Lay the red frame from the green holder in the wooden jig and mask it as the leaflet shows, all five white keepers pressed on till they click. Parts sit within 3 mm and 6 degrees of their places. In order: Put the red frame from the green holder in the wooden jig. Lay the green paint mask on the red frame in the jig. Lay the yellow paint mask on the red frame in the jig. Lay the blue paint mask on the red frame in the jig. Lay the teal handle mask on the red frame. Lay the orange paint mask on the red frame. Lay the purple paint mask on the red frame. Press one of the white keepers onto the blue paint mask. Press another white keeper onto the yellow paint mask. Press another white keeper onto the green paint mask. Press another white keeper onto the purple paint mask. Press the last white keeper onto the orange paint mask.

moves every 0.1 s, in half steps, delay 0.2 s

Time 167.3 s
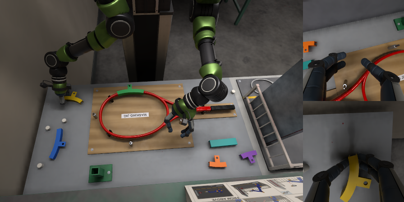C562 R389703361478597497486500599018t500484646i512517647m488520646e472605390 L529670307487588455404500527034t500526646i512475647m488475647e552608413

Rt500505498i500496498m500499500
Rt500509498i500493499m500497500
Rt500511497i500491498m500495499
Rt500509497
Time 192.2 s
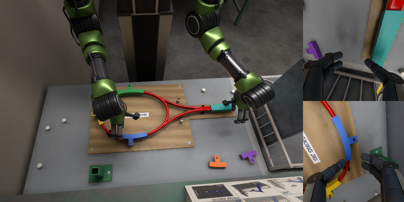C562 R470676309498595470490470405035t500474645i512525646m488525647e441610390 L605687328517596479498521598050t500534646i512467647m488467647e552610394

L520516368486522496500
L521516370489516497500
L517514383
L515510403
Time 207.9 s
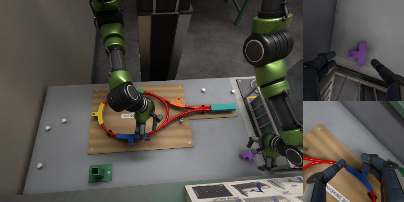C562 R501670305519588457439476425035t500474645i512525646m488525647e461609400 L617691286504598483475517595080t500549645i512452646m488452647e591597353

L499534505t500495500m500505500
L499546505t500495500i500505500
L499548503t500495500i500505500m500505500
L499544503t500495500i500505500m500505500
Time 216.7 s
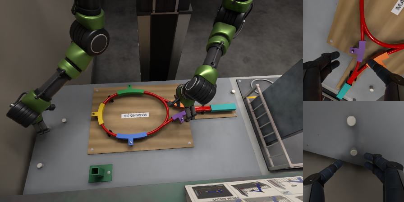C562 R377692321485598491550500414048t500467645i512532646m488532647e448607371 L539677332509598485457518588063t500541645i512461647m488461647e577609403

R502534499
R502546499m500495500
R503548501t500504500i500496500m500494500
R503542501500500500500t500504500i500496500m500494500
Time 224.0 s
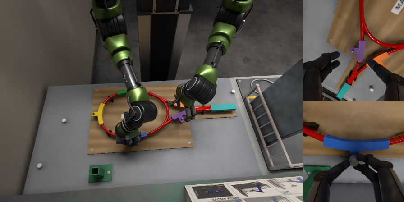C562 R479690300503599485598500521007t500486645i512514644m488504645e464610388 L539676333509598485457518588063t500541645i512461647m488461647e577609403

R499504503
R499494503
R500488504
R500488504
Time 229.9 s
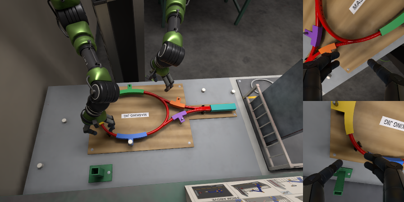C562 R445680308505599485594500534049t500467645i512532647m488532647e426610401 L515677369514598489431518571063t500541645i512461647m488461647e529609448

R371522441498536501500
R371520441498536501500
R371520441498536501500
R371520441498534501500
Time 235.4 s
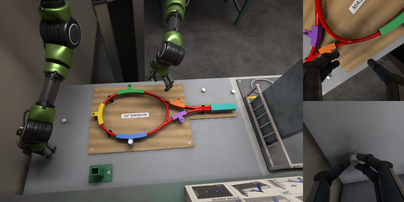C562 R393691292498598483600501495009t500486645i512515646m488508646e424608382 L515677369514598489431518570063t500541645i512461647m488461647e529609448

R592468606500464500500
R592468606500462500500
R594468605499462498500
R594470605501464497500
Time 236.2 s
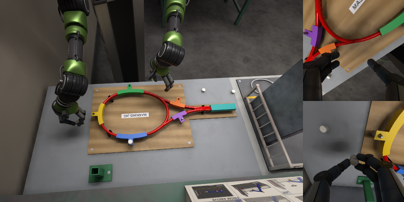C562 R423681324505598483595501532009t500486645i512515646m488508646e422607422 L515677369514598489431518571063t500541645i512461647m488461647e529609448

R548504555
R527508530
R514508515
R504504507500498500500
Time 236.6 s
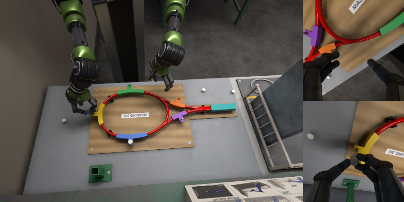C562 R432680334507598484592500540009t500486645i512515646m488508646e415604428 L515677369514598489431518571063t500541645i512461647m488461647e529609448

hold
hold
hold
R500510500504500500500
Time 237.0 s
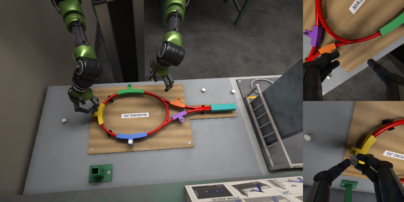C562 R432681335507598484591500541009t500486645i512515646m488508646e415604429 L515677369514598489431518571063t500541645i512461647m488461647e529609448

R502522499508500498500
R502530499510500497500
R502530499
R500528500
R500524500
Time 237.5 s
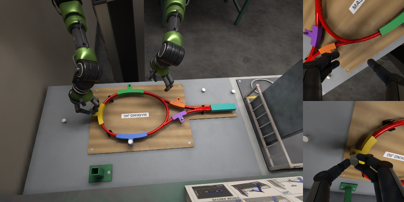C562 R433684335508599488591498541009t500486645i512515646m488508646e417605426 L515677369514598489431518571063t500541645i512461647m488461647e529609448

hold
R501508502
hold
hold
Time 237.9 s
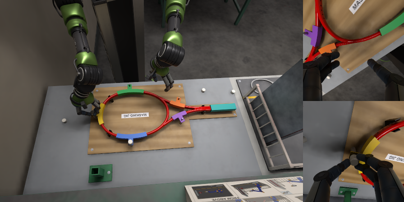C562 R433688334508599488591497541009t500486645i512515646m488508646e417605425 L515677369514598489431518571063t500541645i512461647m488461647e529609448

hold
hold
R499502503t500510496i500490497m500494498
R499504503t500517492i500484494m500489495
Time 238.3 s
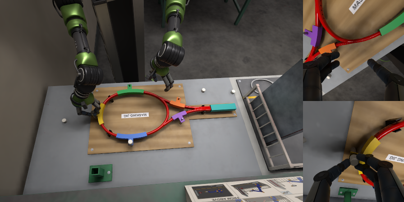C562 R433688334508599488591497541009t500486645i512515646m488508646e417605425 L515677369514598489431518571063t500541645i512461647m488461647e529609448

R499512503t500521489i500481492m500485493
R501518502i500480491
R501522502
R501524502i500479491m500491496
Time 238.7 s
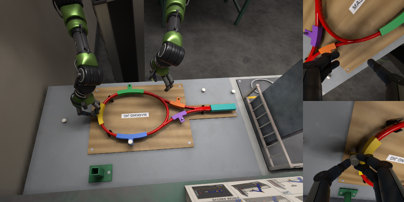C562 R433689334508599488591497541005t500488644i512515646m488504644e417605425 L515677369514598489431518571063t500541645i512461647m488461647e529609448

R501524502i500481493
Ri500482494m500489494
R499512503
R499502503
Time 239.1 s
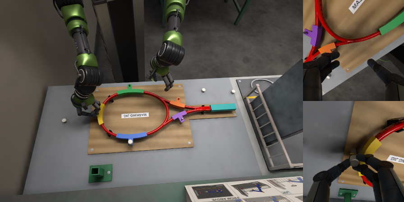C562 R433690334508599488591497541005t500487644i512514644m488503644e418606424 L515677369514598489431518570063t500541645i512461647m488461647e529609448

R499494503
R502486503
R502486503
hold
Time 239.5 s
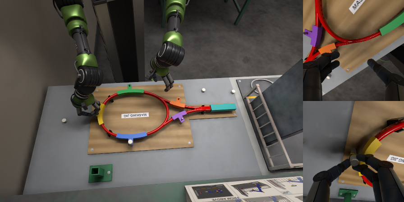C562 R433690334508599489591497541005t500487644i512515646m488503644e417606425 L515677369514598489431518571063t500541645i512461647m488461647e529610448

hold
R502490503498500501500
hold
Ri500481492m500490495
Rt500516493i500485494m500493496
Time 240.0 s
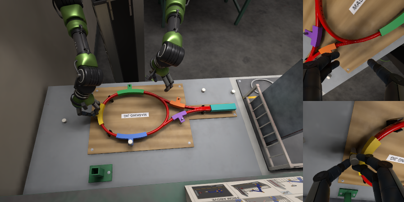C562 R433689334508599489591497541005t500487644i512515646m488502644e417605425 L515677369514598489431518571063t500541645i512461647m488461647e529609448

R500494504t500505498i500495498m500498499
R500496504t500499500i500501500m500501500
R499498503t500498500i500502500m500503500
Rt500497499i500503500m500504500
Rt500497500i500504500m500505501
R500494504t500487501i500513500m500522502
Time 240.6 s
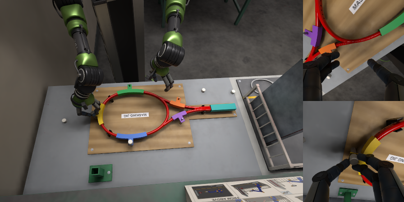C562 R433689334508599488591497541010t500483644i512517647m488503644e417605425 L515677369514598489431518571063t500541645i512461647m488461647e529609448

R499476505t500484501i500516500m500526502
R495456503500502500500t500488501i500511500m500533501
R474452499500510500500t500494500m500515501
R450460497498520501500m500504500
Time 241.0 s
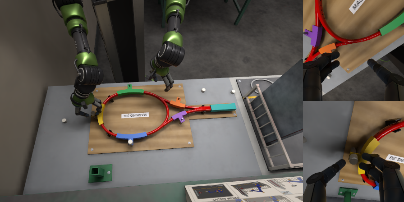C562 R433686334508599489591498541044t500469645i512531647m488528646e417605426 L515677369514598489431518571063t500541645i512461647m488461647e529609448

R427480494498530501500t500499500
R417500493498538501500m500497500
R414514492497544502500
R414522492497546502500
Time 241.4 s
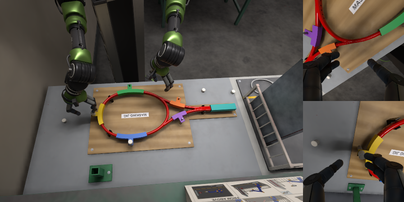C562 R423682334506599487596498528048t500468645i512532647m488533646e421605428 L515677369514598489431518571063t500541645i512461647m488461647e529609448

R415526494497546502500
R415528494498546504500
R414530492498546504500
R413530493498544504500
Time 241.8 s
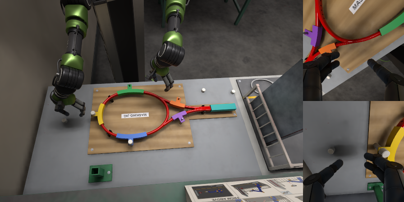C562 R410686332502599484600498504048t500467645i512532647m488532646e427606424 L515677369514598489431518571063t500541645i512461647m488461647e529609448

R422528493498536504500
R433524497499526503500
R457514498
hold
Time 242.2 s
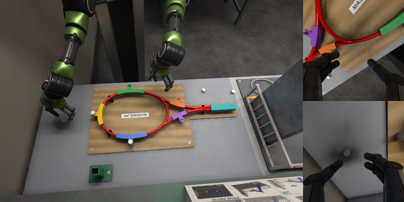C562 R397691331498599483598499483048t500467645i512532647m488532646e430608417 L515677369514598489431518571063t500541645i512461647m488461647e529609448

R491502501
hold
hold
hold
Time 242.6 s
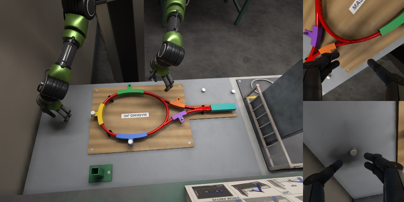C562 R394692330497599483598500480048t500467645i512532647m488532646e430608416 L515677369514598489431518571063t500541645i512461647m488461647e529609448

R498516501498500501500t500505500i500495500m500496500
R498534501
R498548501i500495500m500496500
R500550500t500505500i500495500m500496500
R500544500i500495500m500496500
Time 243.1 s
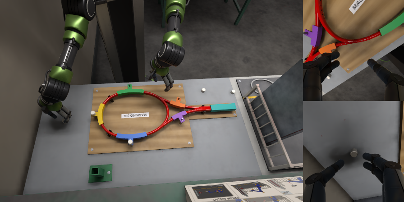C562 R394696330496598483598500480040t500472645i512528647m488528646e430608414 L515677369514598489431518571063t500541645i512461647m488461647e529609448

R500536500t500505500i500495500m500496500
Rt500504500i500495500m500496500
R499512503t500504500i500495500m500496500
Rt500504500i500495500m500496500
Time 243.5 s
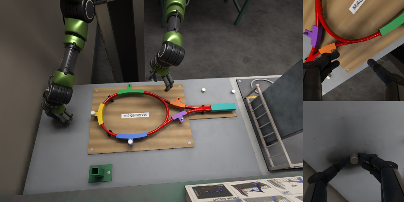C562 R394702330496598483598500480029t500477645i512522647m488524646e429609412 L515677369514598489431518571063t500541645i512461647m488461647e529609448

Rt500504500i500495500m500496500
Rt500504500i500495500m500496500
Rt500504500i500495500m500496500
Rt500504500i500495500m500496500
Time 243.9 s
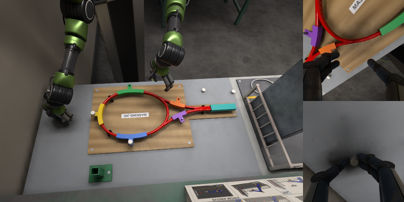C562 R394703330496598483598500480020t500482645i512517646m488519646e429609411 L515677369514598489431518571063t500541645i512461647m488461647e529609448

Rt500504500i500495500m500496500
Rt500499500i500501500m500496500
Ri500501500m500496501
Rm500496501
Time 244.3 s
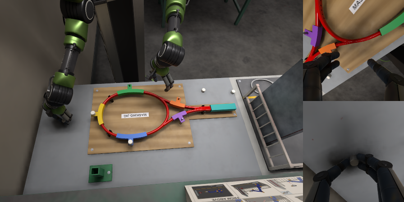C562 R394703330496598483598500480014t500484646i512515647m488515646e429609411 L515677369514598489431518571063t500541645i512461647m488461647e529609448

Rm500495500
Rm500494500
Rt500501500m500498499
Rt500504498i500497499m500498498
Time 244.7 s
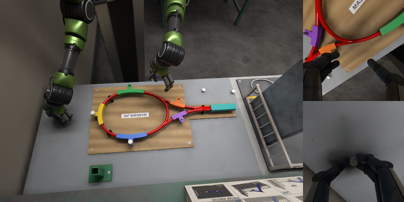C562 R394703330496598483598500480014t500482646i512516646m488510647e429609411 L515677369514598489431518571063t500541645i512461647m488461647e529609448

Rt500507497i500495498m500496497
R501496502t500509497i500494498m500494498
R505478504t500507498i500494498m500494498
R512458509
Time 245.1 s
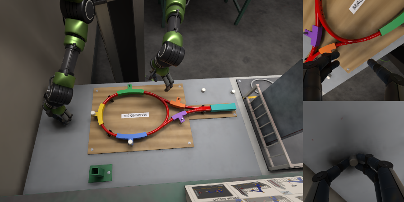C562 R394703330496598483598500480010t500485644i512515646m488509646e429609411 L515677369514598489431518571063t500541645i512461647m488461647e529609448

R547444528t500503499i500496499m500496499
R582442549500494500500m500497499
R611450567499472498500i500495499
R624458573499446498500t500505498m500496498
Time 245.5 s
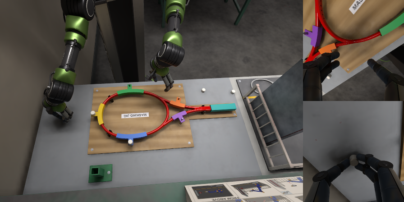C562 R399696333496598483598501480011t500485645i512515646m488509646e429608418 L515677369514598489431518571063t500541645i512461647m488461647e529609448

R623464576499424498500t500506498i500494498m500495498
R619470572501414497500
R612474569501410497500i500493498m500495498
R609476564501408497500
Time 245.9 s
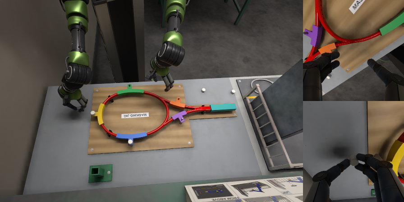C562 R419689344502598482599501514010t500485644i512514646m488509646e419602435 L515677369514598489431518571063t500541645i512461647m488461647e529609448

R606478563501408497500
R606478563502408499500
R610478565502408499500
R616476567499408498500
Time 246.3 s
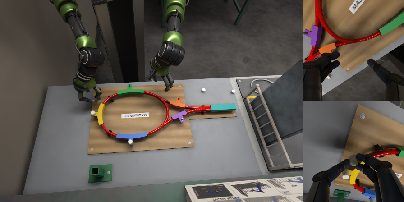C562 R436686354510599486581501559010t500485644i512514646m488509646e399597437 L515677369514598489431518571063t500541645i512461647m488461647e529609448

R622474570501412497500
R627474574501420497500
R630476575502442499500
R625480575502466499500
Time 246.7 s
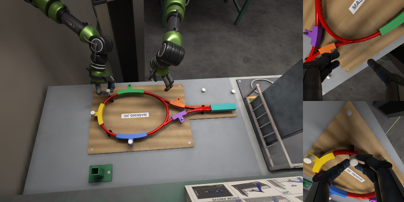C562 R454682364515599491545501589010t500485644i512514646m488509646e382596420 L515677369514598489431518571063t500541645i512461647m488461647e529609448

R604492562502484499500
R574506547
R542510529
Rt500503499i500495498m500497499
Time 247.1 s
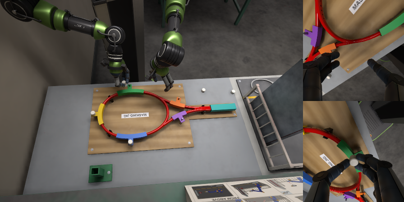C562 R471680374516598494531501595010t500485644i512514646m488509646e386600403 L515677369514598489431518571063t500541645i512461647m488461647e529609448

hold
hold
R501500502t500504499
hold
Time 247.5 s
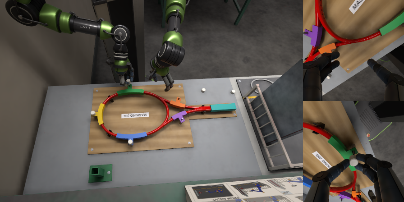C562 R474681376516598494531500595011t500484645i512514646m488509646e388601401 L515677369514598489431518571063t500541645i512461647m488461647e529609448

hold
hold
R503512501506500506500
R504522500510500513500
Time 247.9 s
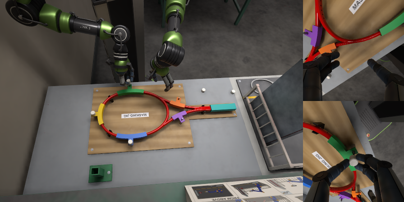C562 R474681376516598495531500595011t500484645i512514646m488509646e388601401 L515677369514598489431518571063t500541645i512461647m488461647e529609448

R504530500511500515500
R504528500
R503528501
R501524502
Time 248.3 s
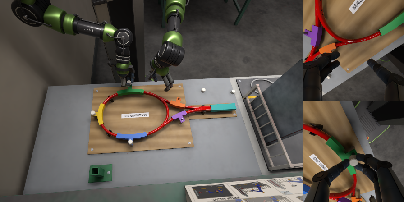C562 R474685376510599500531497595011t500484645i512514646m488509646e393603403 L515677369514598489431518571063t500541645i512461647m488461647e529609448

hold
R501508502
hold
hold
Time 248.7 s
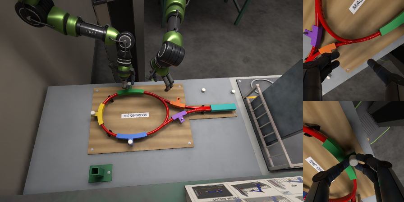C562 R474688376510600500531497595011t500484645i512514646m488509646e394604403 L515677369514598489431518571063t500541645i512461647m488461647e529609448

hold
R500502500t500506498i500494497
R500504500t500511496i500490496m500493498
R500512500t500515494i500488495m500490496
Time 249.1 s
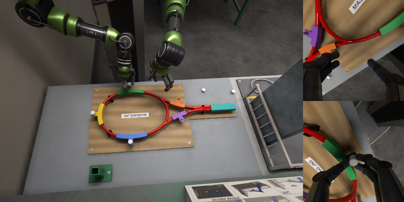C562 R474688376510600500531497595010t500484645i512514646m488508646e394604403 L515677369514598489431518571063t500541645i512461647m488461647e529609448

R499518503i500487495
R499522503
R499524503t500515494i500484494m500491496
Rt500517492i500482492m500490495
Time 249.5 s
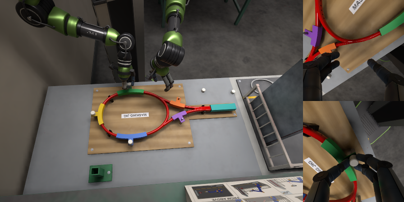C562 R474690375510600500531497595007t500486644i512514646m488506645e394604403 L515677369514598489431518571063t500541645i512461647m488461647e529609448

R499520503503500501500t500519491i500483493m500487493
R500512504
R500500504
R500492504
